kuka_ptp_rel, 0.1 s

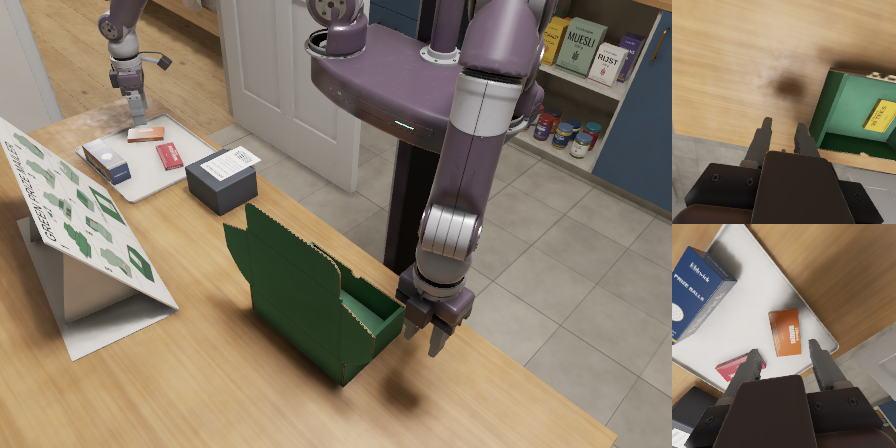R joints 58 64 9 70 1 38 -24, 323 -606 899, -1 2 -100, -56 -83 -1, 68. L joints 22 36 22 99 0 22 -22, 418 329 956, 0 0 -100, -1 -100 0, 34. Torso joints 812. Base. Camera 864 532 1617, -55 -48 -68, -68 73 3

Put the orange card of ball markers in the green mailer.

R: PTP_REL {A1 0.03, A2 0.13, A3 -0.08, A4 -0.20, A5 -0.01, A6 0.16, A7 -0.02}
